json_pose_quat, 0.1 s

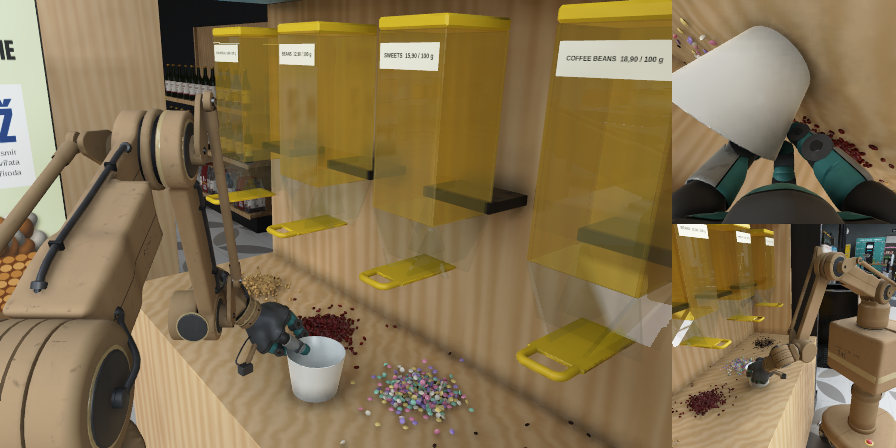R 669 -66 794, 31 -70 -64, 83 53 -17, 10, tips 0 -14 120, 13 7 122, -14 8 122. Camera -282 -274 1361, 94 13 -30, 15 -99 1
{"arm": {"position": [0.669, -0.066, 0.794], "rotation": [0.326, 0.404, 0.811, -0.269], "gripper": 0.010, "thumb": [0.000, -0.014, 0.120], "index": [0.013, 0.007, 0.122], "middle": [-0.014, 0.008, 0.122]}}

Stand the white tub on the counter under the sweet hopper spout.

{"arm": {"position": [0.669, -0.076, 0.813], "thumb": [0.000, -0.014, 0.119], "index": [0.014, 0.008, 0.122], "middle": [-0.015, 0.008, 0.123]}}
